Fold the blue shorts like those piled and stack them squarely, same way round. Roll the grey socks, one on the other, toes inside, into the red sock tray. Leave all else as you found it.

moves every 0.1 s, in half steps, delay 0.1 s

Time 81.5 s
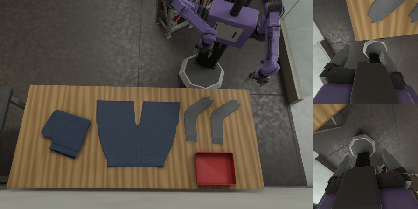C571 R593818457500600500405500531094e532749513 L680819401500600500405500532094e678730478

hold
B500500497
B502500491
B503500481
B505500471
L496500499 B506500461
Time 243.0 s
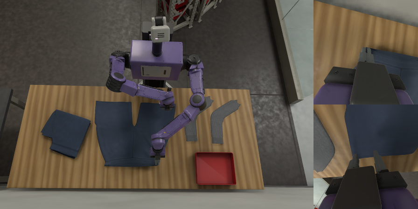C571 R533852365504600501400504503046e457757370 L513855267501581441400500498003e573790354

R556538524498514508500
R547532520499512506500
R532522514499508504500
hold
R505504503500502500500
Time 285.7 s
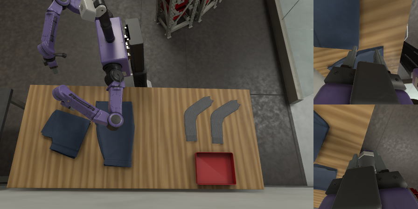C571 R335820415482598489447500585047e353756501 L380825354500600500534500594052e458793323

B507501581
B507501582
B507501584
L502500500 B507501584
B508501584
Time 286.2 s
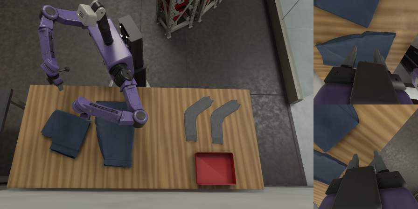C571 R350820383486598484424500565047e341756470 L411825338500600500505500600052e495793332

B508501582
B507501580
B506501576
L500498502 B506501572
B506501567
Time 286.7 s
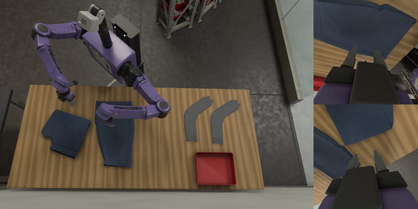C571 R373820357491598481408500540047e339756438 L444826331500600500476500597052e526794350

B505501561
B505501554
B504501547
B503501539
L498500501 B502501530
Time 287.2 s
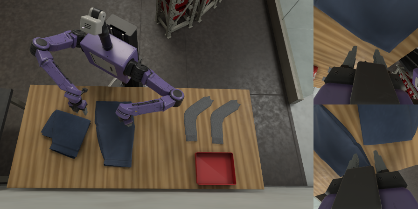C571 R393820343496598479402500521047e342755417 L467825333500600500456500590052e543793366

R498500501 B502501522
B501501513
R496500501 L496500499
hold
hold
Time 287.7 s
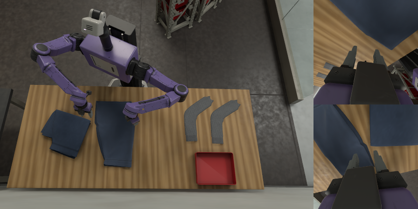C571 R398820340497598479401500515047e343755413 L473826334500600500451500587052e546793370

hold
hold
R500504498502492500500 L500504500500502500500 B500500500
R500508498502484500500 L498508500500504500500
R499514496501478502500 L498512500500506500500
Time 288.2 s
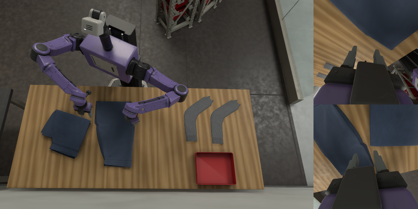C571 R398821340497598480401500512047e343756412 L473826334500600500452500588052e546793370

R500516494503474503500 L496514499500506500500
R500518494503470503500 L496516499500508500500
R501518494503466503500 L496518499500508500500
R501522494503464503500e492530484 L496520501500510500500
R500522492505462503500e492532484 L496520501500510500500
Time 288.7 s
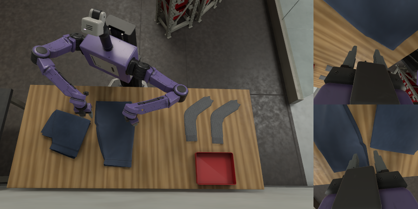C571 R398824339499598481400498490047e342760410 L472829334500600500457500590052e546794370

R500524492505462505500e494534482 L496520499500510500500
R500526492505460505500 L496522499500510500500
R501526494505458505500 L496524499500512500500
R501528494505456503500 L496524499500512500500
R500528494505454503500 L496524499500512500500
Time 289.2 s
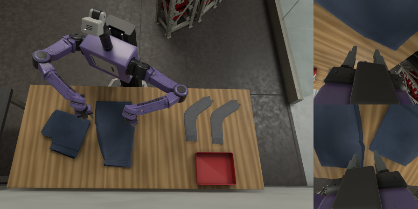C571 R398830337501599485408495462047e341767406 L472834334500600500464500593052e546794370

R500530494505452503500e496540483 L496524499500512500497
R500530494505452505500 L494526499500512500497
R501532494505450505500 L494526499500514502500
R501534494505450505500 L494528499500514500500
R500534494505450505500 L496528499500514500500
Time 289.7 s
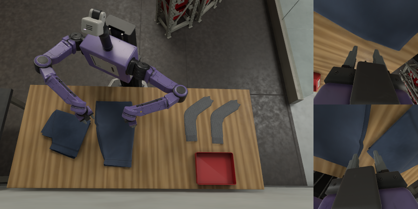C571 R398836336502599490426495433047e341774403 L471839333500600500473500596049e546795369

R499532496507450506500e503538486 L496526499500512500500
R499532496507450506500 L496526499500512502500
R499534496505452503500 L494526499500512502500
R501534496503454503500 L494528499500514500500
R501534496503456503500 L494526499500514500500
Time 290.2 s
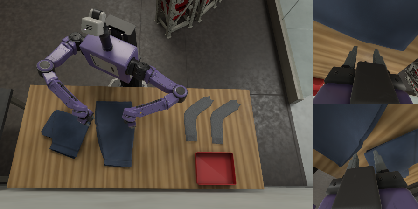C571 R398843335501600495454496411047e342781400 L470845333500600500482500598049e545795369

R503534497503458503500 L496526499498512500500
R503534497503460503500e507536489 L496524499500512500500
R503532497501460502500 L496526499500512500500
R503532497502462500500 L494524499500512500500
R503532497502464500500 L494524499500512500500
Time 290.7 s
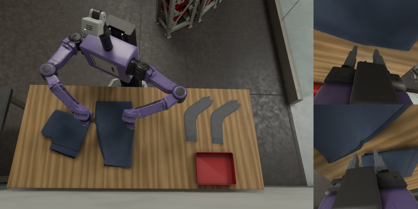C571 R399850334501600497482498402047e343788398 L469850333500600500491500600049e545795368

R505530497502466500500 L496522499500510500500
R504530499501466502500 L496522499500510500500
R504528499501468502500 L496520499500510502500
R504528499501470502500 L496518499498510501500
R504526499502472500500e505526497 L496518499500508500500
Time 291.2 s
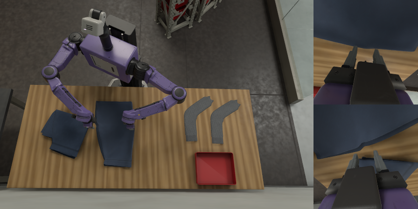C571 R400856334500600499505499400047e345793397 L468855332500600500498500600049e544796367

R504524499500474500500e505526495 L498516500500508500500
R502522499500476500500e505524495 L498514500500506500500
R502518499500480500500e505520495 L498512500500506500500
R502512500500486500500
hold
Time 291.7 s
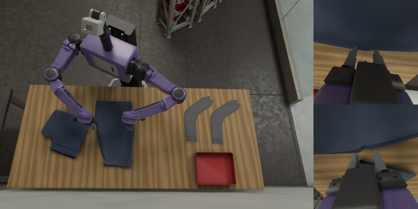C571 R401860333500600500521500402047e346797396 L467858332500600500503500600049e544796367

L500502502500502500500
hold
hold
hold
R500506500 L500506500
R500510500 L502510500
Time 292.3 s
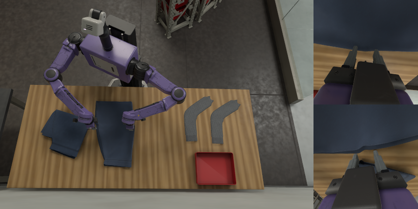C571 R401861333500600500522500403047e346797397 L467858332500600500504500600049e544796367

R500516500 L504516499
R500518500 L504518499
R500520500 L504520499
R500520500 L504520501
R500518500 L502520500
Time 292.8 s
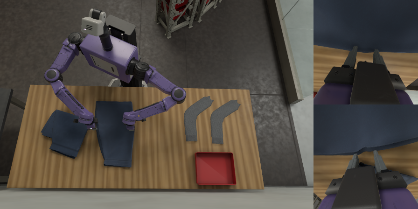C571 R401864333500600500522500403047e346799396 L468862332500600500504500600049e544796367

R500514500 L502520500
R502510500 L500518500
R506508501 L500516500
R508506502 L500514500500500500497
R507504504 L500512500
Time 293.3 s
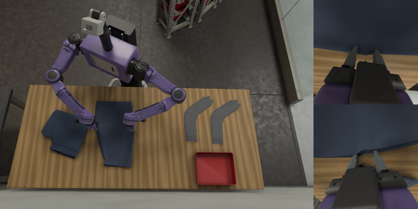C571 R401867333500600500522500402047e347800396 L468865332500600500504500600048e544797366

R506506501 L500512500500500500490
R504506501 L500512500
R502508500 L500510500500500500510
R502506500
R502506500
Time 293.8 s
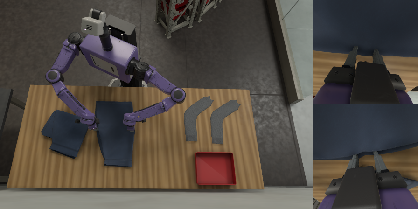C571 R402868334500600500522500402047e347801396 L468867332500600500504500600047e543797366

hold
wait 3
R500502500500500500492 L500504500500500500490
L500504500500500500490
hold
L502502500500500500503
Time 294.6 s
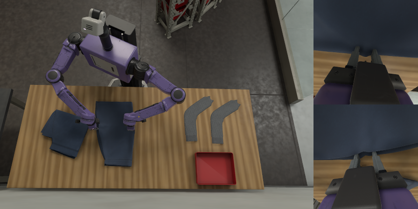C571 R402868334500600500522500403039e347801396 L468867332500600500504500600038e543797366

R500504500500500500496 L502502500500500500497
hold
hold
hold
R500502500500500500494 L500504500502500500493
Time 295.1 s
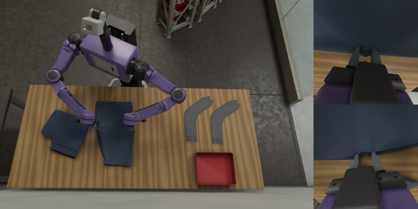C571 R402868334500600500522500403035e347801396 L468867332500600499504501600035e544797367

hold
hold
hold
R500504500500500500495 L500502500500500500495
hold
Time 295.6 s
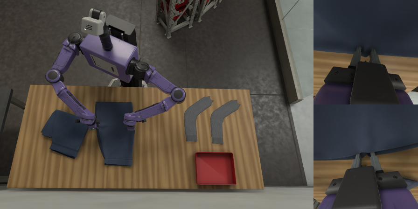C571 R402868334500600500522500403025e347801396 L468867332500600500504500600025e544797366

R500504500502500500494 L500502500500498500494
hold
hold
hold
hold
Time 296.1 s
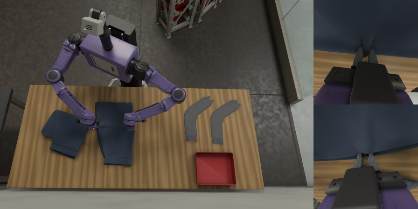C571 R402868334500600500522500403020e347801396 L468867332500600500503500600019e544797367

R498502500500500502494 L500504500500500498495
hold
hold
R500504498500500500500
R500504498500500500496 L500502500500500500493
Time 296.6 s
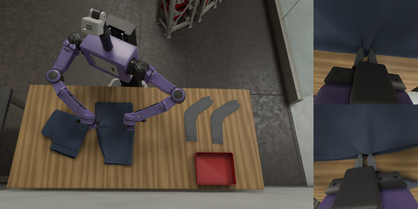C571 R402868334500600500522500403014e347800396 L468867332500600500503500600016e543797366

hold
hold
R498504500500500500494 L500504500502500500493
R498504500500500500494 L500504500502500500493
L500504500500500500494
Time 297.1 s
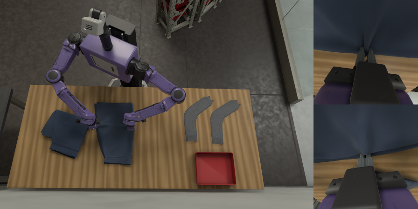C571 R402868334500600500522500403006e347800396 L468867332500600500503500600012e544797366

L500504500500500500494
L500504500500500500494
R498504500500500500490
hold
hold
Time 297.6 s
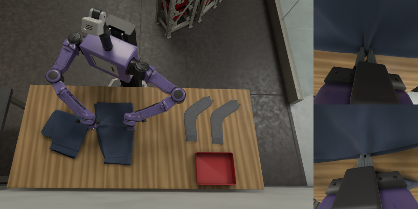C571 R402868334500600500523500403005e347800396 L468867332500600500503500600012e544797366

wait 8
R498498500500502502500 L500498500
R498492500500504502500 L500492500
R498484500500506500500e498496500 L500484500
R500478500500506500500 L500478500
R500472500500508500500 L500474500
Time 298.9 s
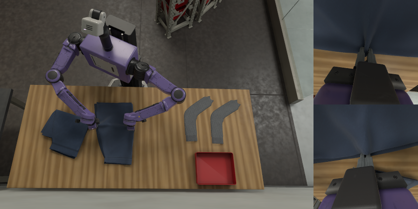C571 R402866334500600500520500402004e347800396 L468865332500600500503500600012e544797367

R498470500500508500500 L500472500
R498468500502510500500 L500470500
R498468500502510500500 L500470500
R500468500500510500500 L500468500
R500468502500510500500 L500470500
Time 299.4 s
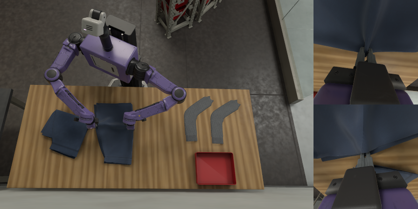C571 R402860333500600500514500401004e347795396 L468860332500600500503500600012e544797368

R500470502500508500500 L500470500
R500472502500508500500e498488501 L500474502
R500476500500508500500 L500476502
R500480500 L500480500
R498486500500504500500
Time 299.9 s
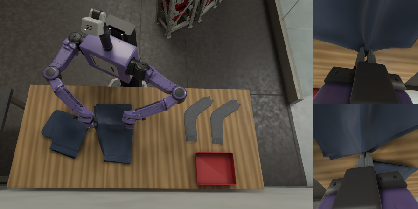C571 R402854334500600500508500400004e347793396 L468854332500600500503500600012e545795368

hold
hold
L500498502
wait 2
R500492500500502500500 L500492500
R500484500 L500484500
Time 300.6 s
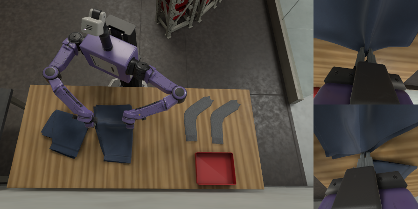C571 R402853334500600500507500400004e346792396 L468853332500600500503500600012e545795368

R500476500500504502500 L500476500
R500472500 L500472500498500500500
R500468500498504500500 L500468500
R500464500498504500500 L500466498
R500462500498504500500e500484502 L500462498498500500500
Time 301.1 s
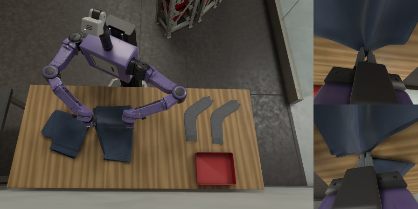C571 R402848333500600499505499400004e347788397 L468848332500600499503501600012e545795368

R500460500498504500500 L500460498
R499460498498504500500 L499458498498500500500
R499458498498506500500 L500458498
R499456498 L499456498498500500500
R499452496498506500500 L500454498
